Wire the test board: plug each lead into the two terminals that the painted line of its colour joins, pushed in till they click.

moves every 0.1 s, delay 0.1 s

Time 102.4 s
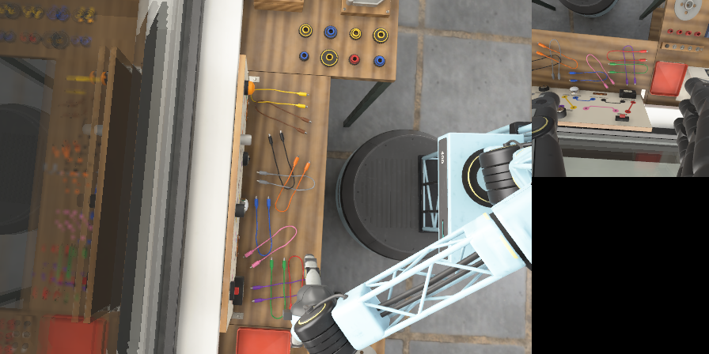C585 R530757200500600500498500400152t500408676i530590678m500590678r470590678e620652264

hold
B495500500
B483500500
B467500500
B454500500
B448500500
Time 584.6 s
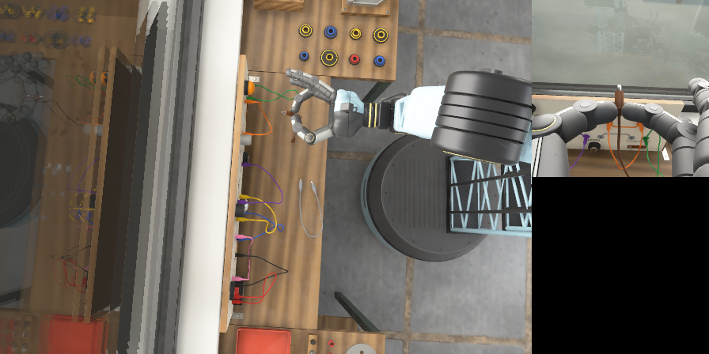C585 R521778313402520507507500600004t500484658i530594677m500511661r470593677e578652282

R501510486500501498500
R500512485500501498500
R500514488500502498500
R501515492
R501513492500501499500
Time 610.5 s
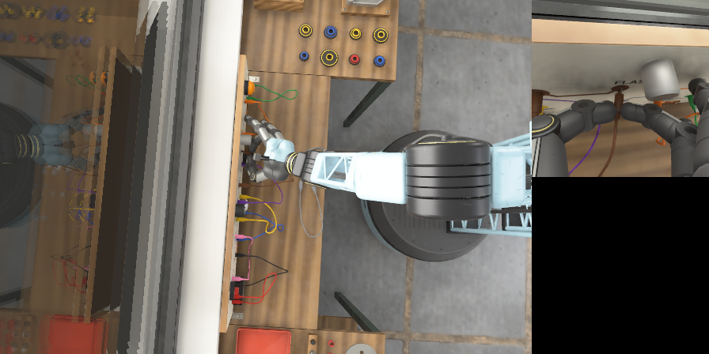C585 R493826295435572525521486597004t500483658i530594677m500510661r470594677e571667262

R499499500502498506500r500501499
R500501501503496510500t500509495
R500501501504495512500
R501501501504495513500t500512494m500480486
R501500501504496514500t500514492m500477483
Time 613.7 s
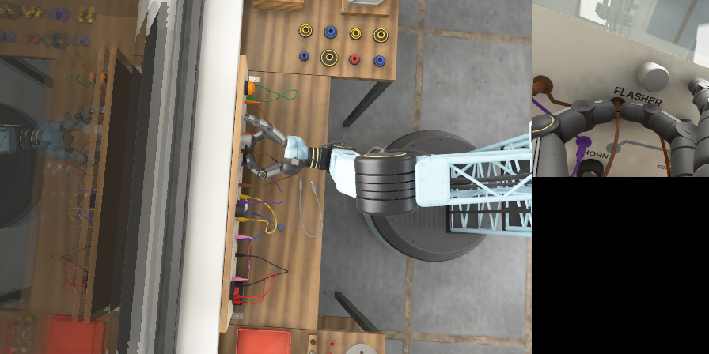C585 R491825296401495509510473596004t500483659i530594677m500510661r470594676e562716265

R502499500m500499500
R506498499500501498500m500501500
R509497499500502495500t500499500
R510496498499503489500t500497500i500506497m500505500r500506498e501471492
R509496498498504485500t500495499i500517491m500509499r500518491e502461491
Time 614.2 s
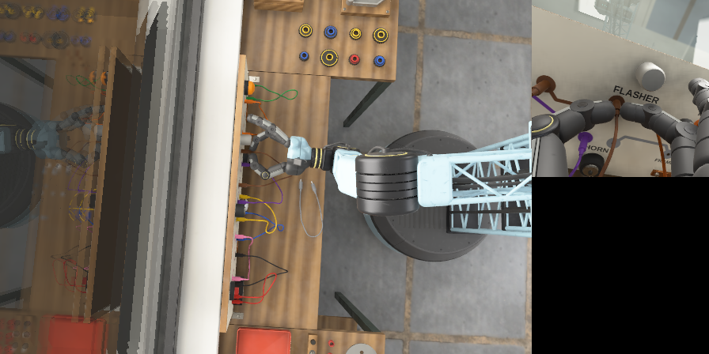C585 R494825296401498510510473596005t500482659i530594677m500510661r470594676e562713265

R508496498498505483500t500492499i500523486m500511499r500520489e504455492
R508497499498505482500i500521486m500509499r500516490e506455494
R507494499498505482500t500497500i500515489m500506500r500511491
R507494498498505482500i500509493r500509493
R507495498498505482500t500501500i500505496r500508493
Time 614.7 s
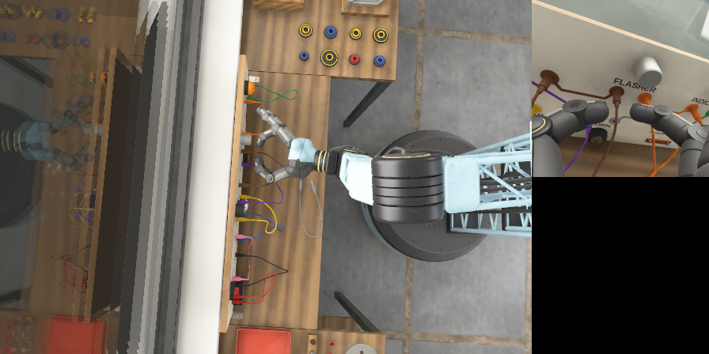C585 R498823295406530519511474596024t500474658i530621660m500522660r470617663e564691261

R507496498498505482500
R506496498498504485500
R505497498499503489500
R502498499500501494500
R500499500500500497500
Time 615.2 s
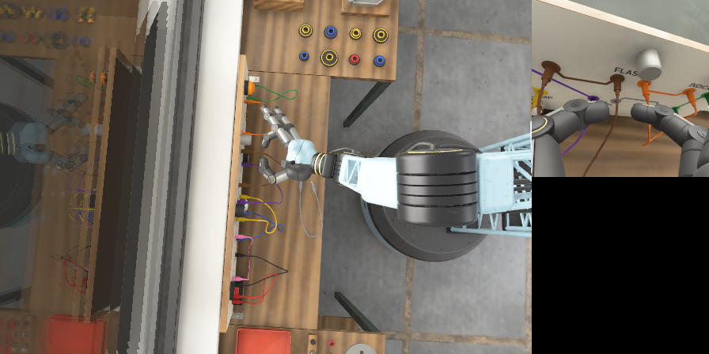C585 R502822295418552523511474596024t500475658i530624657m500523660r470624657e569673260

hold
hold
R516497498499501500500e502495496
R532494496498503500500e504491495
R545492493497505499500e506487493
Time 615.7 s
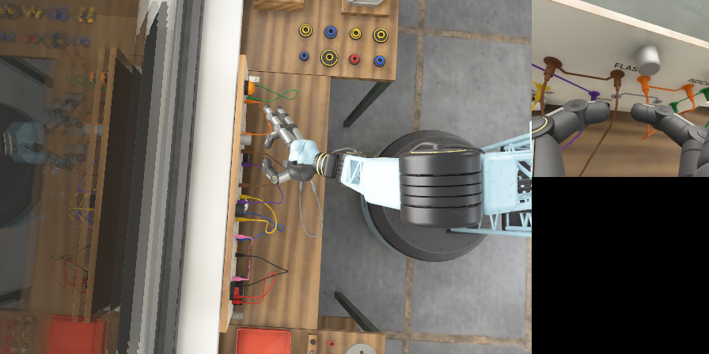C585 R506821294419554524511474596024t500475658i530624657m500523660r470624657e570670260

R549495491496508499500
R546503486496512498500
R540511481497516498500
R535517478497518498500
R532519477497519498500
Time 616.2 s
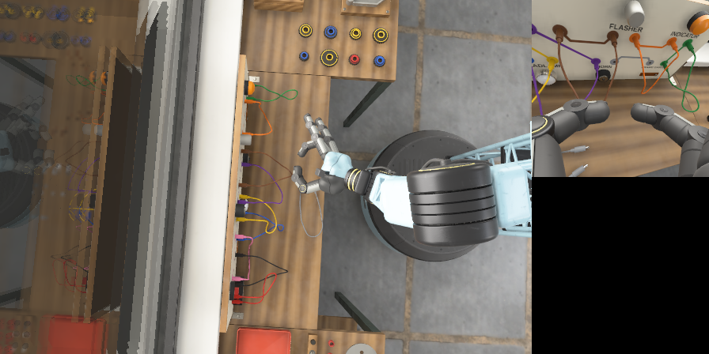C585 R530822288427558536530480593024t500475658i530624657m500523660r470624657e573667253

R530520478497519498500e502513471
R529520477497519498500e502513473
R529523476496519498500e501517477
R526528477496519499500
R520534479497516499500
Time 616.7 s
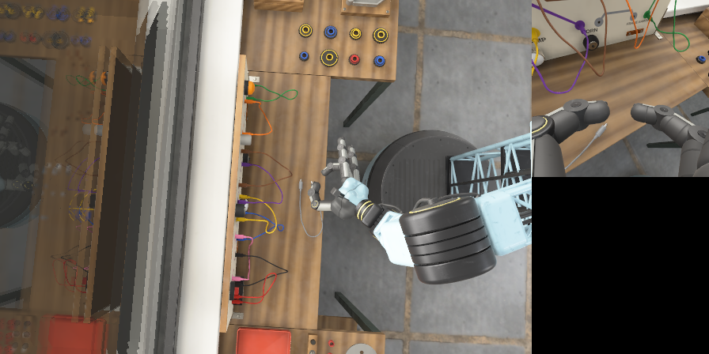C585 R546833276444563553559485579024t500475658i530624657m500523660r470624657e573674240

R513539481497513499500
R506542484497510500500
R502542487498507500500
R500537489499505500500
R499529491499504500500
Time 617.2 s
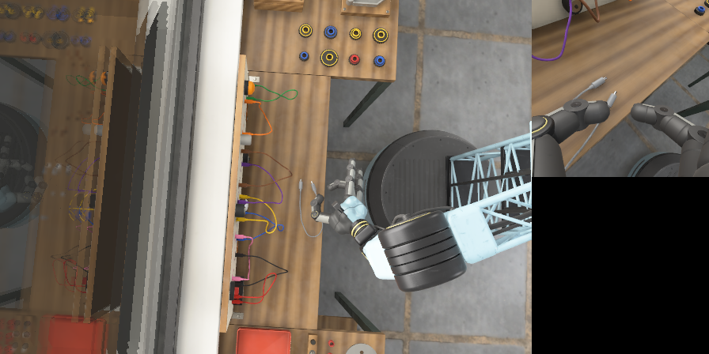C585 R551852268455565561573488567024t500475658i530624657m500523660r470624657e570693234

R499517495
hold
hold
hold
R494503507499501500500
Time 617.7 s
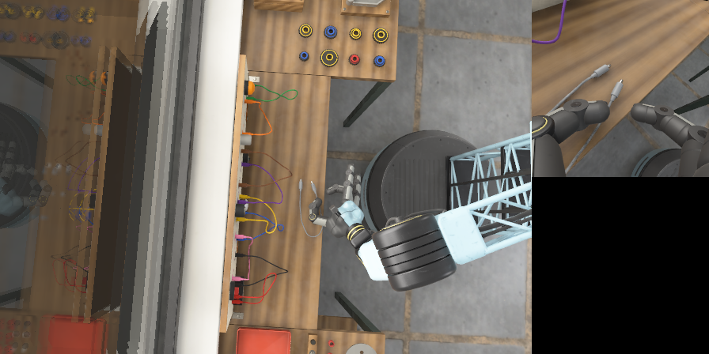C585 R551860266457566562575489565024t500475658i530624657m500523660r470624657e570701233

R489508513499502499500
R487511516499502499500
R489512514499502500500
R493512508
R497511503500501500500
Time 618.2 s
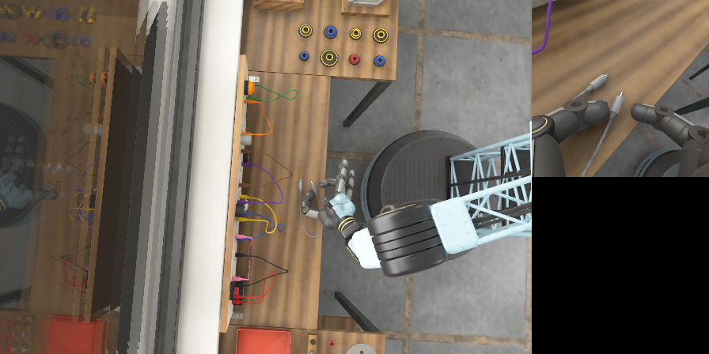C585 R545865272459567562578489562024t500475658i530624657m500523660r470624657e568704238

R499506501
hold
Rt500502501m500496500
Rt500504501m500495500
Rm500495500
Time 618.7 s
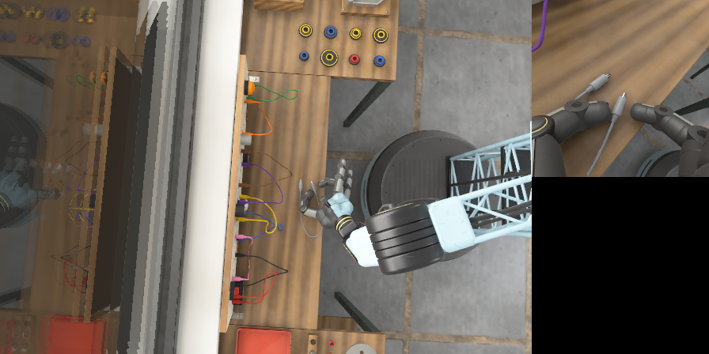C585 R545867272459567562578490562021t500477657i530624657m500521660r470624657e567706239

Rm500495500
Rt500503501m500495500
Rm500495500
Rt500503501m500495500
Rt500503501m500495500
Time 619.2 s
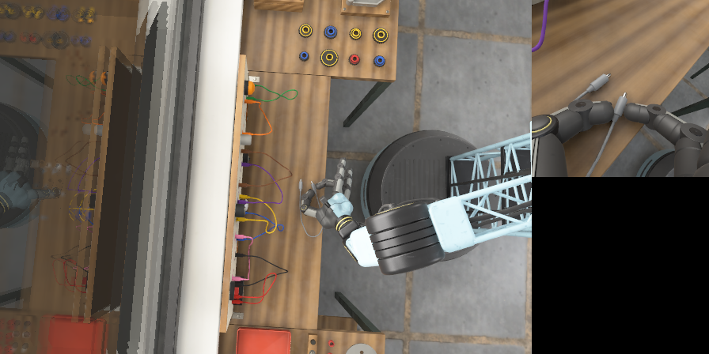C585 R545867272459567562578490562010t500480657i530624657m500514660r470624657e567706239

Rt500504501m500499500
Rt500502499m500494497r500499501
Rt500508495i500497503m500484489r500494505
Rt500514490i500493506m500474481r500493506
R502498501t500516490i500491508m500473480r500492506
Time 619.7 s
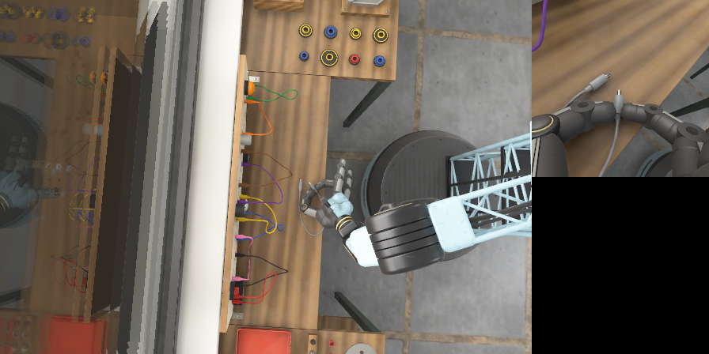C585 R545867272460567562578489562005t500483657i530623658m500511660r470621660e567706239

R501489501t500518490i500492506m500472480r500492506
R500482500t500517490i500492506m500473481r500492506
R500481500t500514492i500491506m500478486r500492505
R501486500t500510494i500494504m500482489r500492505
Rt500508495i500498501m500486491r500492505
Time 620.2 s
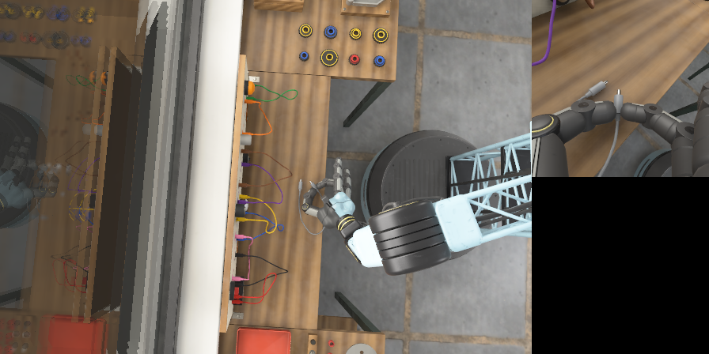C585 R545861272460567563578489562004t500483658i530606672m500510661r470609668e568700239

Ri500503498r500492505
Rr500492505
Rr500493504
R500497501501500501500
R499492501502499503500
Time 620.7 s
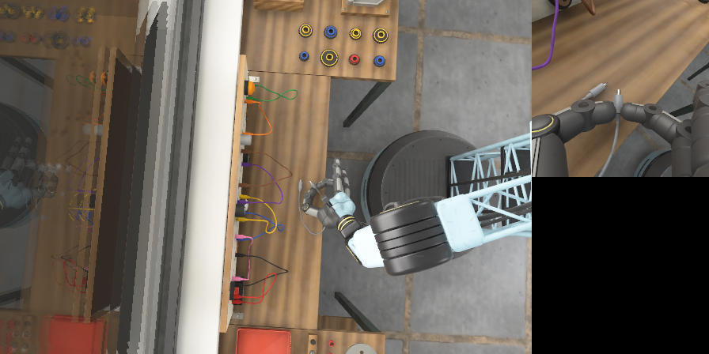C585 R545859272460567563578489562004t500483658i530603673m500510661r470598675e568699239

R499487501503498504500
R498483501504497505500
R497480502504497505500
R497477503504496506500
R497472504505495507500
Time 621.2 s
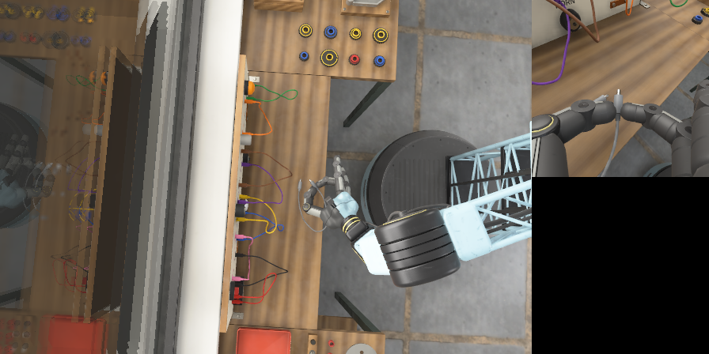C585 R544851273452560564576491565004t500483658i530603673m500510661r470597676e569696236

R497467504507495509500t500509495i500504497m500484490
R495462505507494511500t500511493m500481488
R495459506507493511500t500513492m500479486e510485482
R494456507506493510500t500515491m500476483e511481484
R493452508506492509500t500517490i500506496m500474481e510477490
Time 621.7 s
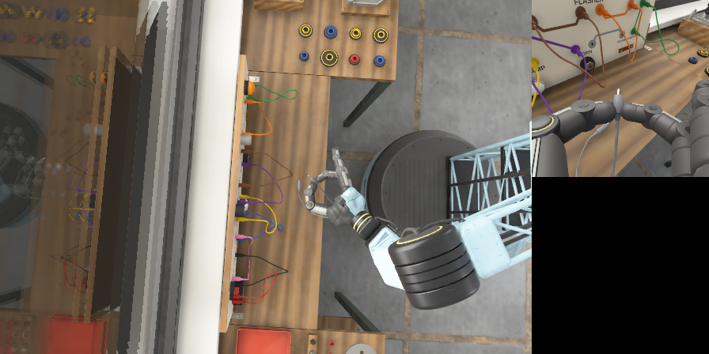C585 R541832276436543563569496572004t500483658i530602674m500510661r470597676e573688228

R492451508505491509500t500518488m500471478e509475495
R492451509505491509500e509475496
R492451509504492508500e510474498
R492451509504491507500
R491453512503491507500
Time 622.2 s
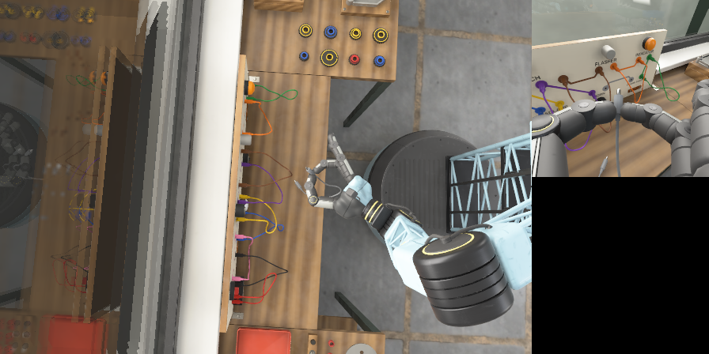C585 R537805280421529555557500582004t500483658i530603674m500510661r470597676e579673226

R491455517503491506500
R491460522502491504500
R492467527502490503500
R493473531501491503500
R494475532501491503500t500517489m500474481e498491521
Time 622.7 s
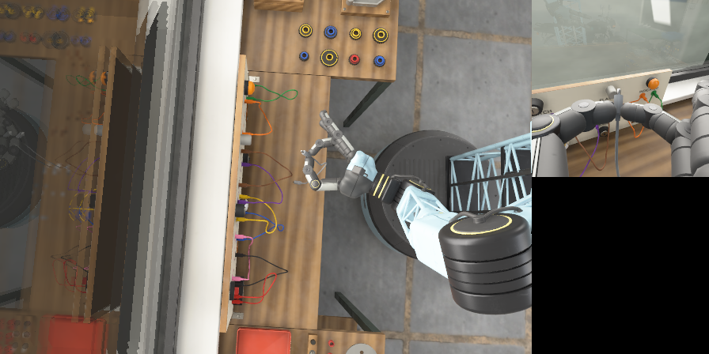C585 R532784290411520541542500591004t500483658i530603674m500510661r470597676e582659233

R494477534501491503500t500516489r500499500
R495480538501490503500t500513492i500504498m500479486
R495486545501491502500t500511493m500482488r500498500
R497493550501491502500t500509494m500484490r500497501e485511538
R498497548500492501500t500511493m500482488e486516537
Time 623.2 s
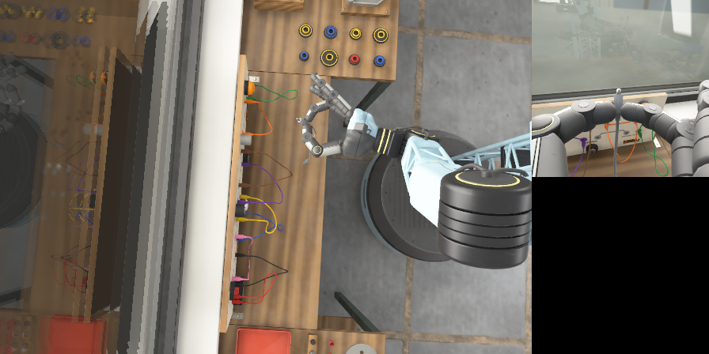C585 R529774310405516526527500596004t500483658i530605672m500510661r470595676e579656249

R498500542500493501500t500513492i500501499m500479486r500499500e487516534
R499499536500494501500m500480486e490513530
R500500530500495501500t500509494i500498501m500485490r500498501e492512525
R499500527500496501500i500496502m500486491r500499501e494511522
R499502525500496501500r500501500e494512522
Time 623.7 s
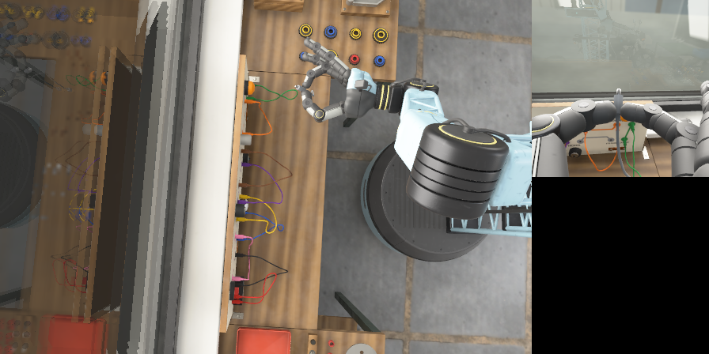C585 R528774330402514515515501599004t500483658i530606671m500510661r470593677e573663265

R499503520500497500500i500497502e495510517
R500501510i500497502
hold
Ri500500499
R500500500
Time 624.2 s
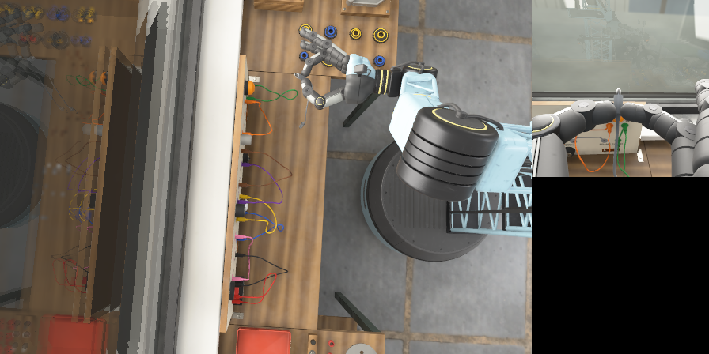C585 R527774336402514511511501599004t500483658i530601674m500510661r470594677e571667272

Ri500500499
Ri500496502
Ri500494503
hold
hold
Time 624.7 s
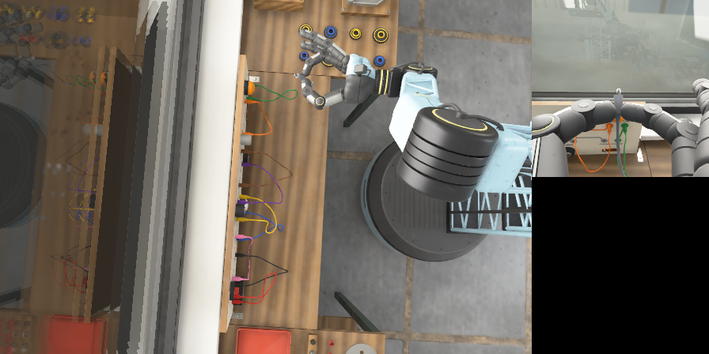C585 R527774336402514511512501599004t500483658i530597675m500510661r470594677e571666272

hold
hold
hold
hold
hold
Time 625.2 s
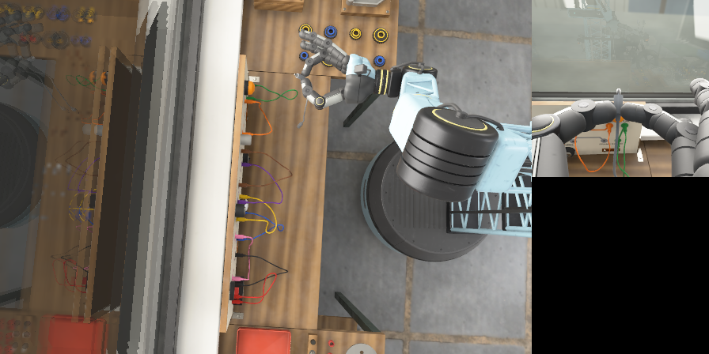C585 R527774336402514511512501599004t500483658i530596676m500510661r470594677e571666272

hold
hold
hold
hold
hold
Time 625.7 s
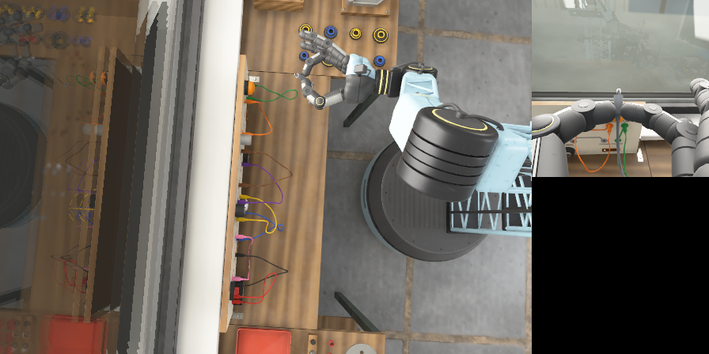C585 R527774336402514511512501599004t500483658i530596676m500510661r470594677e571666272

hold
hold
hold
hold
hold
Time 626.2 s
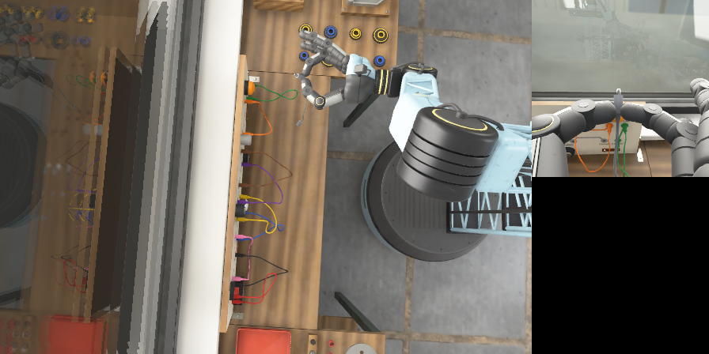C585 R527774336402514511512501599004t500483658i530596676m500510661r470594677e571666272

hold
hold
hold
hold
hold
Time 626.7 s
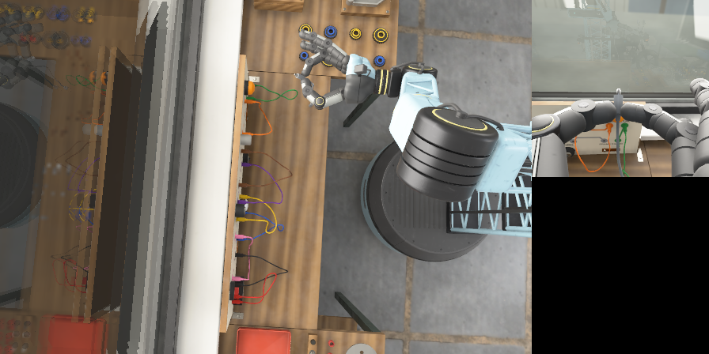C585 R527774336402514511512501599004t500483658i530596676m500510661r470594677e571666272

hold
hold
hold
hold
hold
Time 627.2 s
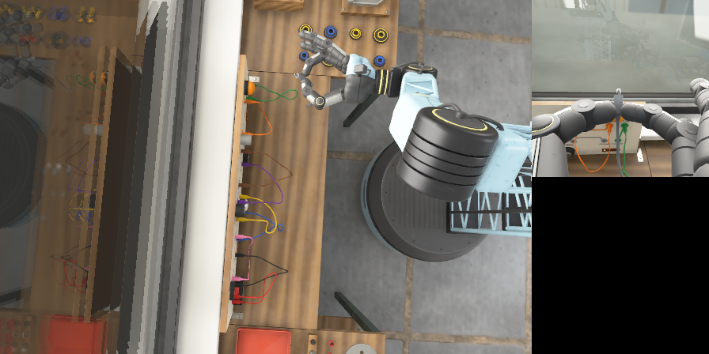C585 R527774336402514511512501599004t500483658i530596676m500510661r470594677e571666272

hold
hold
hold
hold
hold
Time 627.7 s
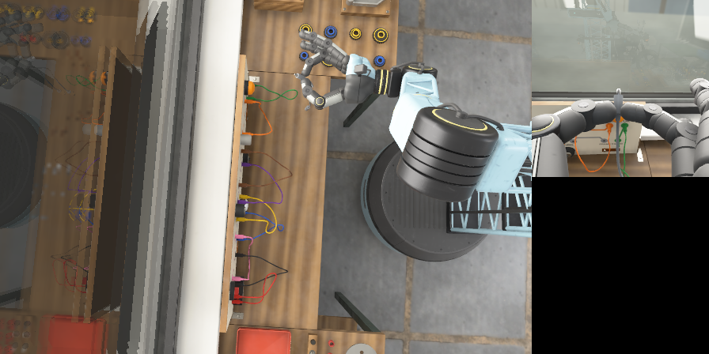C585 R527774336402514511512501599004t500483658i530596676m500510661r470594677e571666272

hold
hold
hold
hold
hold
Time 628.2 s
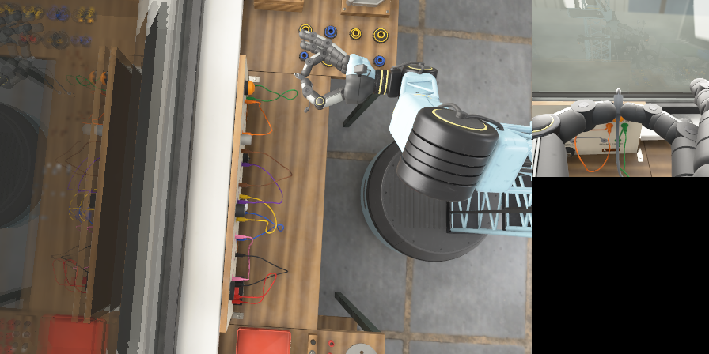C585 R527774336402514511512501599004t500483658i530596676m500510661r470594677e571666272

hold
hold
hold
hold
hold
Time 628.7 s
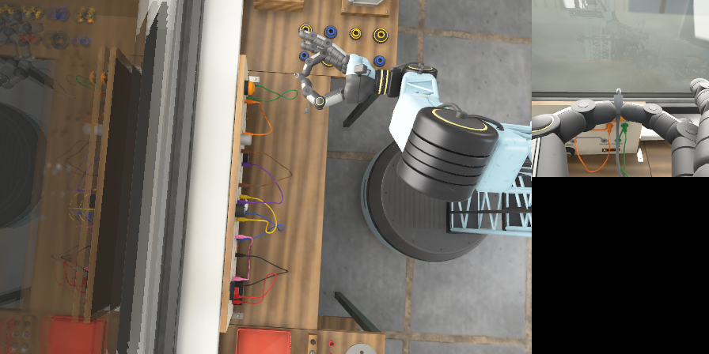C585 R527774336402514511512501599004t500483658i530596676m500510661r470594677e571666272

hold
hold
hold
hold
hold
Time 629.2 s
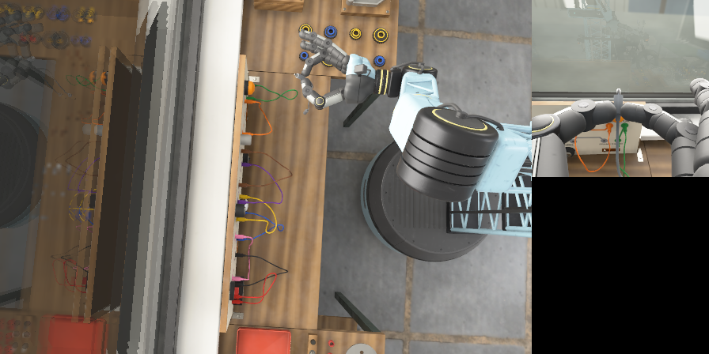C585 R527774336402514511512501599004t500483658i530596676m500510661r470594677e571666272

hold
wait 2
R499505501
R498511501
R497514500500499499500
R497512498500499498500
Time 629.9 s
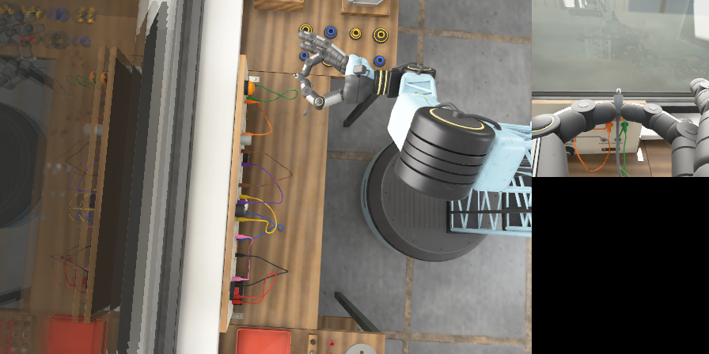C585 R527776336402514511512501599004t500483658i530596676m500510661r470594677e570668273

R497510492500500497500
R498509487500500496500e501501488
R497511488e499504488
R497514493500500497500e498508493
R497515496500500497500
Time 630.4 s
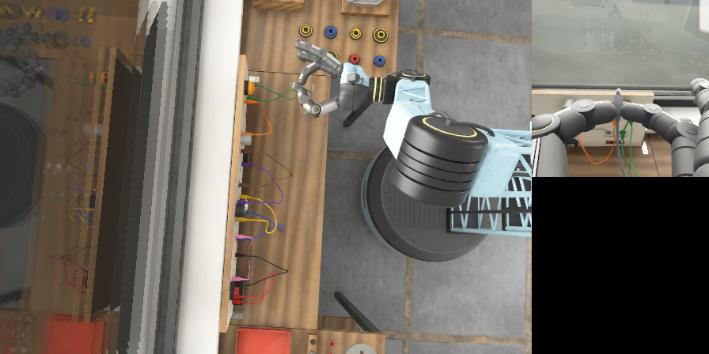C585 R525783332402519510511500599004t500483658i530596676m500510661r470594677e569671270

R497514494500500497500
R498514487499500496500
R498517479497500493500i500499500m500487492
R499526474495501489500e503496482
R499535472492502487500t500510494m500485491e502497482
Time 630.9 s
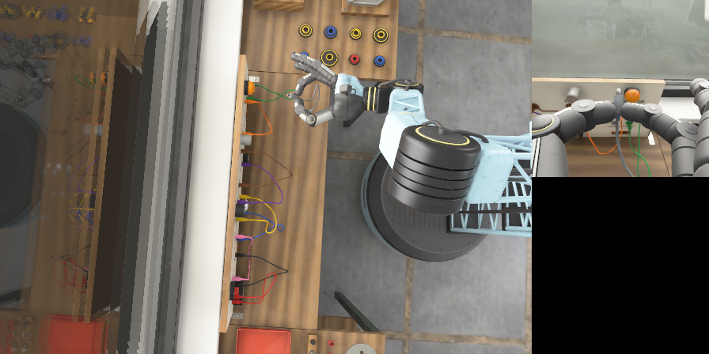C585 R524791327404526510511501599004t500483658i530595676m500510661r470594677e569673266

R499538473491502487500t500512492m500482489e501499488
R499539476490502487500t500513491m500479486e500500494
R499538481490501487500t500515490m500477484e499502500
R498537484490500488500t500517488m500474481e498504506
R498537488489499489500t500519487m500472479e497507512
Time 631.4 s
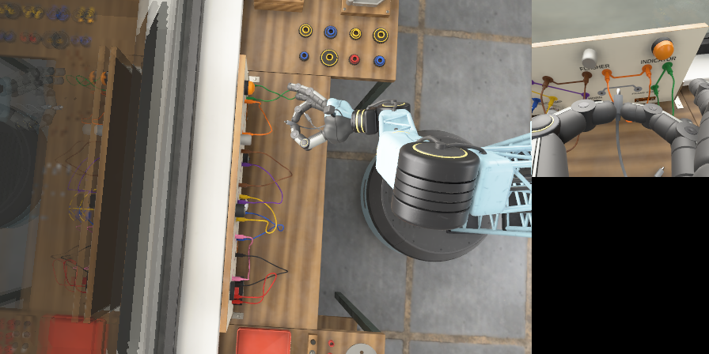C585 R523811313413548507515515598004t500483658i530594676m500510661r470594677e569674261

R497537490489499489500e496509516
R495536490489498489500t500520487m500470479e496510519
R492534490490498490500e496511519
R488530489491498491500e497511516
R482523488493499493500e497509509
